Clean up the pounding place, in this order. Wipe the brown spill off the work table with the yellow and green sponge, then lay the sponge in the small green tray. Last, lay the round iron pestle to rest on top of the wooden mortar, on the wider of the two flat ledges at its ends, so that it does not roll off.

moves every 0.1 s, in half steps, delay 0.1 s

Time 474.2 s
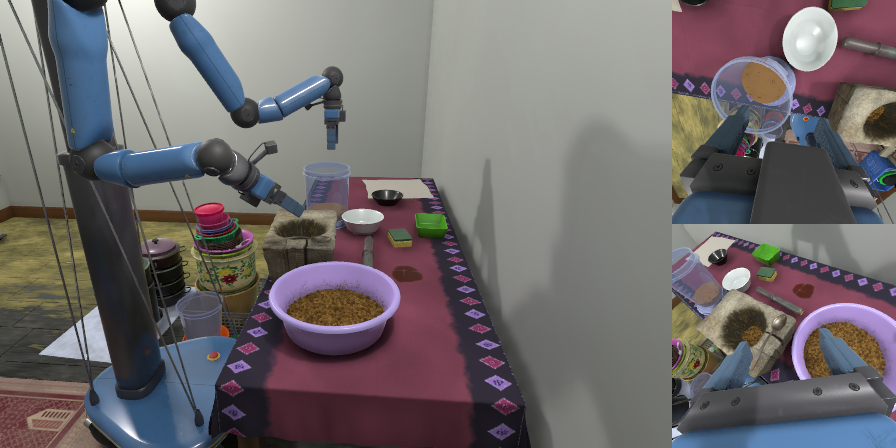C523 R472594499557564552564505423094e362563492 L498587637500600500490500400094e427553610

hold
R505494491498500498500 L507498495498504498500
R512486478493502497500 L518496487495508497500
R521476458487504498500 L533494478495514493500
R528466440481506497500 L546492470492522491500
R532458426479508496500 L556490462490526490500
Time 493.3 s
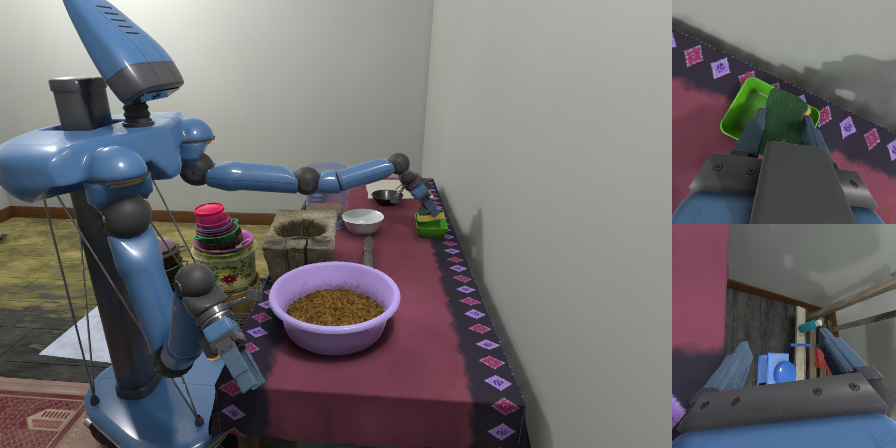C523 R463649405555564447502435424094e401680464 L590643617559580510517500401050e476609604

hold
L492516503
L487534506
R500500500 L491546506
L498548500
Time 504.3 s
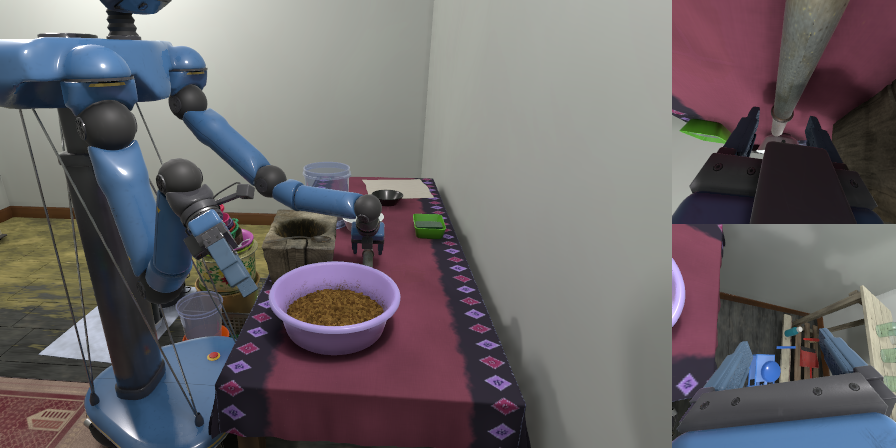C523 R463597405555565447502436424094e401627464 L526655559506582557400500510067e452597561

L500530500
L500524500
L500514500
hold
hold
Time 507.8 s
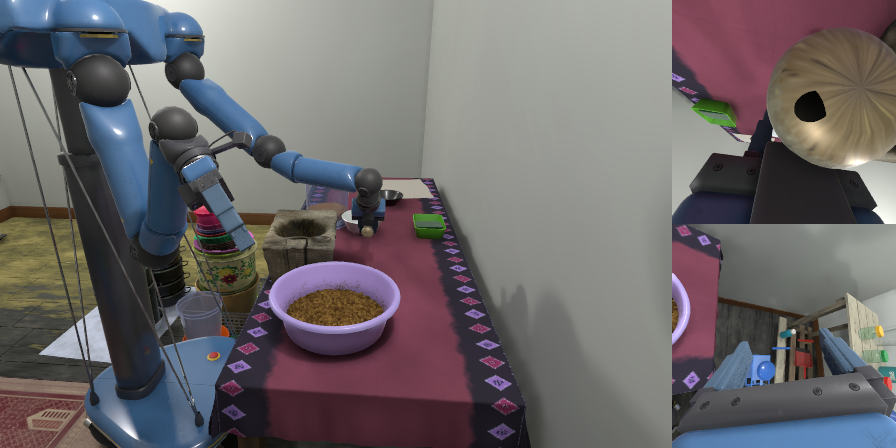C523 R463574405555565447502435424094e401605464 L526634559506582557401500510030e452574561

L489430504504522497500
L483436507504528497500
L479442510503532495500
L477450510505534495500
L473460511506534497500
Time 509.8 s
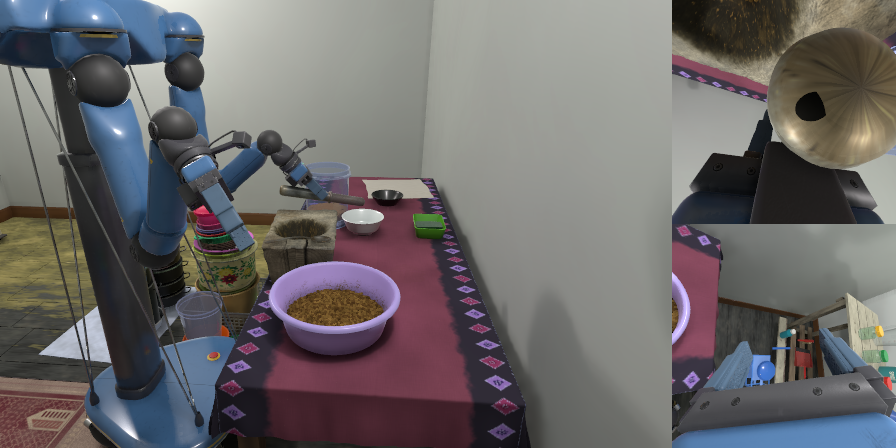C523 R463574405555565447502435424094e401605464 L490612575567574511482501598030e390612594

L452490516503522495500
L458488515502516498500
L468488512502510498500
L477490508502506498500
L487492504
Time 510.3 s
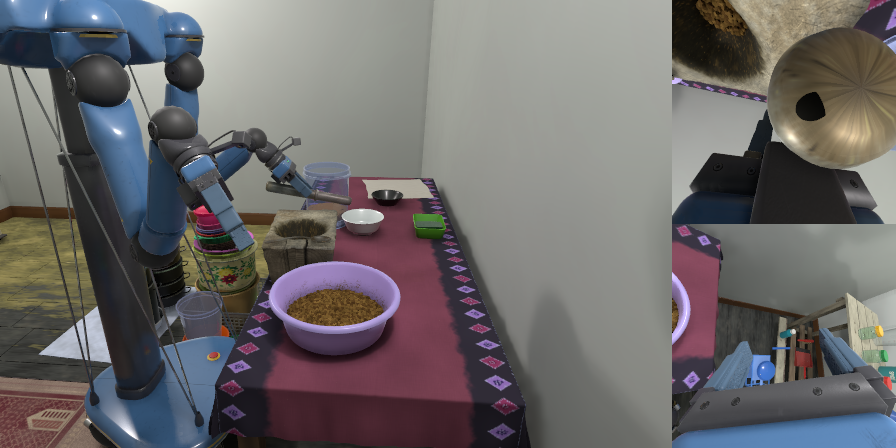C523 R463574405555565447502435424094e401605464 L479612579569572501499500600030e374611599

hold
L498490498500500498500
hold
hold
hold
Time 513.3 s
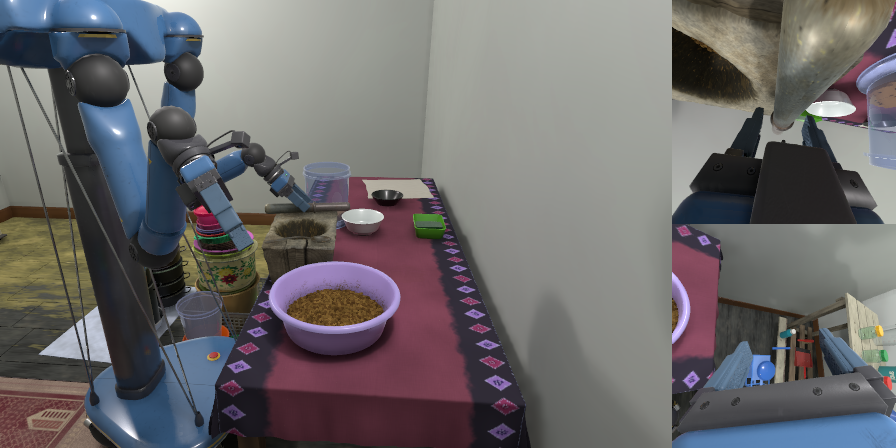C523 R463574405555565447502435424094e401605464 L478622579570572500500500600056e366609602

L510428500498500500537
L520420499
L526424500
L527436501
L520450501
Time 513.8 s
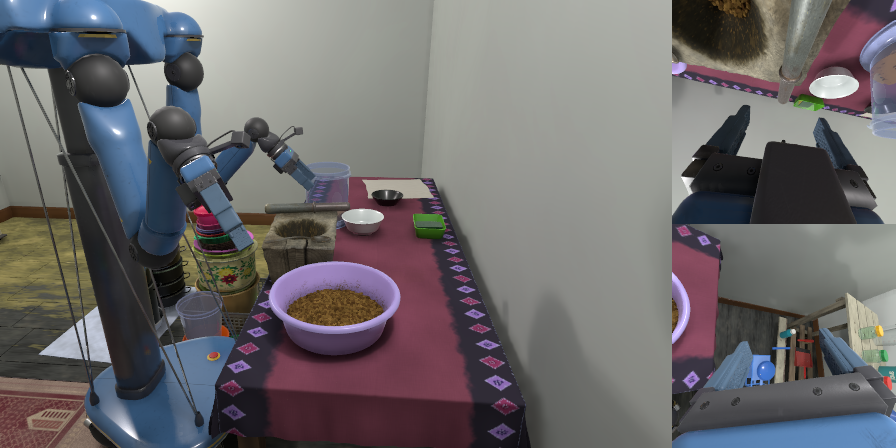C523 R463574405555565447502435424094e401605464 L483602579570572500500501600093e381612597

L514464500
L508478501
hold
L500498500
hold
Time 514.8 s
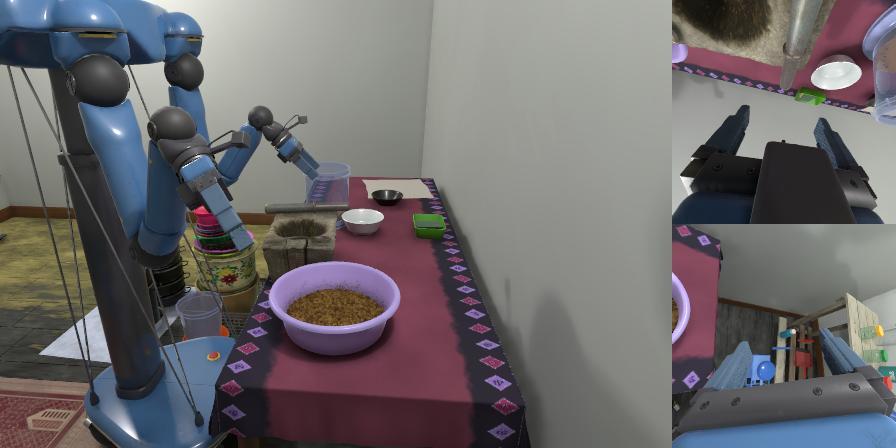C523 R463574405555565447502436424094e401605464 L486595579570572500500500600093e392612594

L502500500
hold
hold
hold
hold
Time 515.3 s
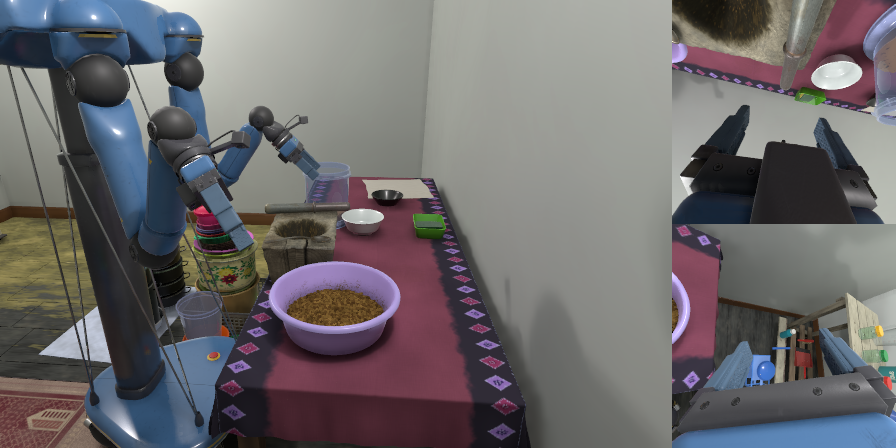C523 R463574405555565447502436424094e401605464 L486595579570572500500500600093e392612594

hold
hold
hold
hold
hold
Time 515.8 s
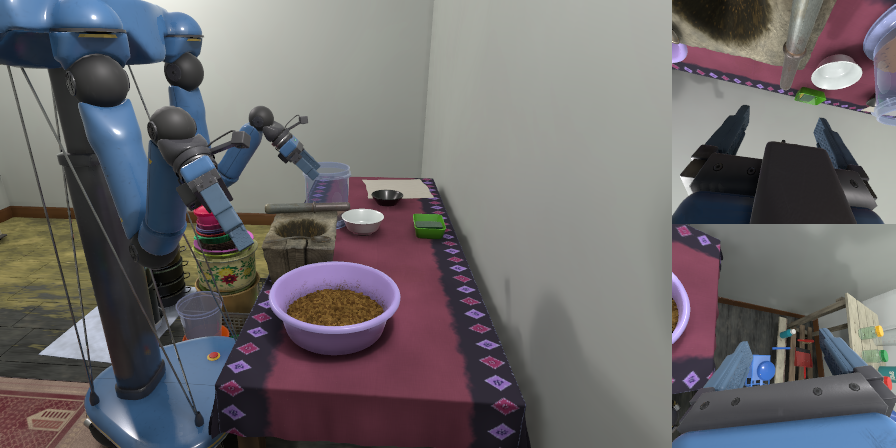C523 R463574405555565447502436424094e401605464 L486596579570572500500500600093e392612594

hold
hold
hold
hold
hold
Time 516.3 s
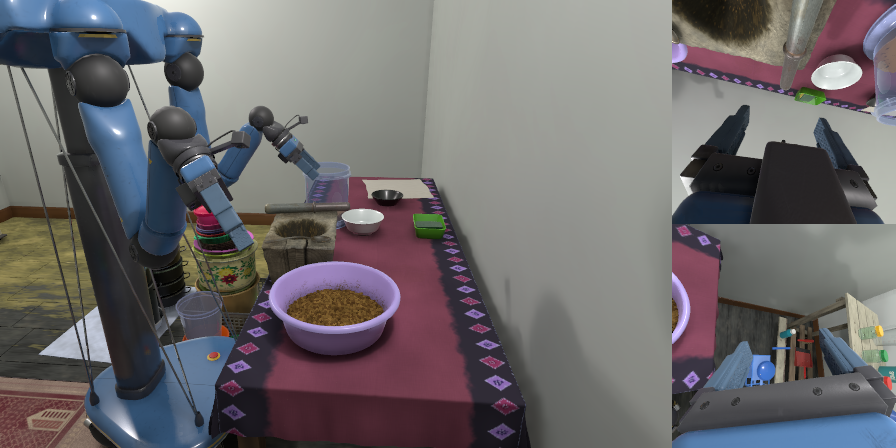C523 R463574405555565447502436424094e401605464 L486596579570572500500500600093e392612594

done
